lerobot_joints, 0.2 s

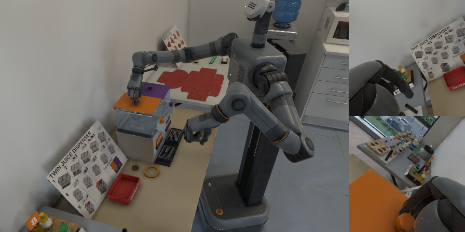R joints 48 45 -35 96 81 -66 -21, 633 -85 370, 4 12 -99, 43 90 12, 23, tips 17 26 123, 25 66 125, 6 65 124, -14 42 56. L joints -7 60 39 130 74 -90 10, 450 431 503, 9 -1 -100, -98 17 -9, 20, tips 17 -21 123, 26 -71 125, 6 -43 74, -13 -40 66. Torso joints 766. Base. Camera 644 1095 1115, -14 -79 -59, -99 17 1
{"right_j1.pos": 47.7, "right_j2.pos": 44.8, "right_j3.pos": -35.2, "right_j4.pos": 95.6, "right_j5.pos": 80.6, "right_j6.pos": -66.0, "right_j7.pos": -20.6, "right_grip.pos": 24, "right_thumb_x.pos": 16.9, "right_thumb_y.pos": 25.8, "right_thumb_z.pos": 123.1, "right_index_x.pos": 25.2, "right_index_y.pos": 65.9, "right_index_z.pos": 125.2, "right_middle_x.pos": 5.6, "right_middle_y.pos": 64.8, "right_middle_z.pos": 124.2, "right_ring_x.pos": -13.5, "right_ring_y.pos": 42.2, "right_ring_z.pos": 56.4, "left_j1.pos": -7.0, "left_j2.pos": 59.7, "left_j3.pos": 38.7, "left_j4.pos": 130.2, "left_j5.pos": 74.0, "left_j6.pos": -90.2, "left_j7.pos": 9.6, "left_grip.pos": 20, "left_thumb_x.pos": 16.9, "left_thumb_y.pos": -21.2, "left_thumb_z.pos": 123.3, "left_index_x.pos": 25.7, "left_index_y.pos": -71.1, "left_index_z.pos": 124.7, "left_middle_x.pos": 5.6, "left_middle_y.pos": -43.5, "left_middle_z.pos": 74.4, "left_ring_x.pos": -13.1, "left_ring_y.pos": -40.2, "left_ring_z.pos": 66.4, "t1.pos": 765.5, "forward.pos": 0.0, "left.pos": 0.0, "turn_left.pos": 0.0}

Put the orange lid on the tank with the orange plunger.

{"right_j1.pos": 46.9, "right_j2.pos": 44.5, "right_j3.pos": -35.5, "right_j4.pos": 95.5, "right_j5.pos": 80.1, "right_j6.pos": -65.3, "right_j7.pos": -21.0, "right_grip.pos": 9, "right_thumb_x.pos": 19.8, "right_thumb_y.pos": 49.9, "right_thumb_z.pos": 115.6, "right_index_x.pos": 24.2, "right_index_y.pos": 50.9, "right_index_z.pos": 120.8, "right_middle_x.pos": 5.6, "right_middle_y.pos": 53.9, "right_middle_z.pos": 119.8, "right_ring_x.pos": -13.4, "right_ring_y.pos": 42.3, "right_ring_z.pos": 56.4, "left_j1.pos": -7.1, "left_j2.pos": 59.6, "left_j3.pos": 38.8, "left_j4.pos": 130.2, "left_j5.pos": 74.0, "left_j6.pos": -90.3, "left_j7.pos": 9.5, "left_grip.pos": 21, "left_thumb_x.pos": 17.1, "left_thumb_y.pos": -20.7, "left_thumb_z.pos": 123.3, "left_index_x.pos": 26.1, "left_index_y.pos": -71.1, "left_index_z.pos": 124.7, "left_middle_x.pos": 5.6, "left_middle_y.pos": -43.5, "left_middle_z.pos": 74.5, "left_ring_x.pos": -13.2, "left_ring_y.pos": -40.1, "left_ring_z.pos": 66.2, "t1.pos": 765.6, "forward.pos": 0.1, "left.pos": 0.0, "turn_left.pos": 0.0}
